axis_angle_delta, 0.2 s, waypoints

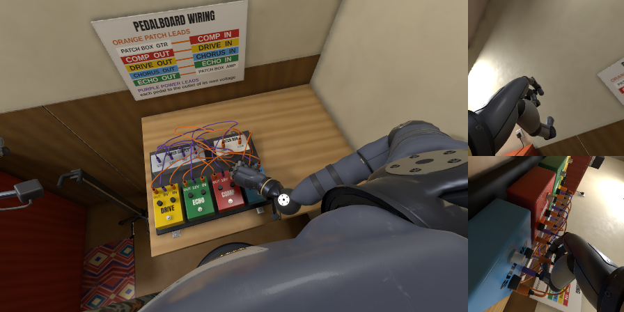R 400 -194 96, 87 -31 -39, 34 94 1, 2, tips 17 34 107, 18 56 109, 6 46 62, -10 43 55, -22 42 51. L 520 286 439, 87 0 -50, -50 0 -87, 33, tips 15 -13 110, 15 -80 110, 7 -43 74, -10 -40 66, -21 -39 60. Base. Head -25 61. Camera 110 -28 739, 45 -21 -87, -42 -91 0

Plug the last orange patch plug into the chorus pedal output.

right position: -0.1 -0.3 -0.2; rotation: -0.69 0.72 -0.02 0.1; gripper: 0.0; thumb: 0.2 1.1 -0.6; index: 0.2 -1.1 -0.6; middle: 0.0 0.0 0.1; ring: -0.1 0.0 0.0; little: 0.0 0.0 0.0
left position: 0.0 0.0 0.0; gripper: 3.4; thumb: 0.0 0.0 0.0; index: -0.1 -0.1 0.0; middle: 0.0 0.0 0.0; ring: 0.0 0.0 -0.1; little: 0.0 0.0 0.0
base: 0.0 0.0 0.0
